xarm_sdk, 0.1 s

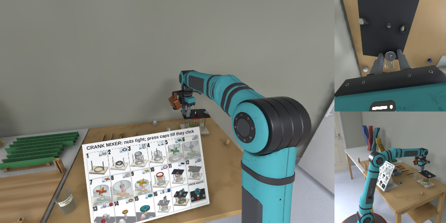R 765 195 943, 0 0 -100, -84 -54 0, 37. Base. Camera -66 252 1393, 88 6 -47, 7 -100 -1
arm.set_servo_cartesian([764.8, 195.4, 943.0, -179.8, -0.2, -57.3])
arm.set_gripper_position(287)
base.move(0.0, 0.0, 0.0)

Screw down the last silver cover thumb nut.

arm.set_servo_cartesian([764.9, 195.4, 943.0, -180.1, -0.1, -19.3])
base.move(0.0, -0.1, 0.0)
